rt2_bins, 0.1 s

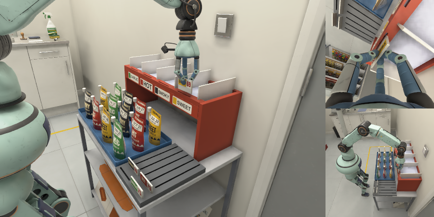R 569 -210 322, -3 -10 -99, 100 -1 -3, 0, tips 0 -10 146, 5 5 146, -5 5 146. Base. Camera 57 -773 571, 52 73 -44, 82 -58 2

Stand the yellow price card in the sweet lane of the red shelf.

0 128 128 126 127 129 128 227 128 128 128 128 128 128 128 128 128 128 128 128
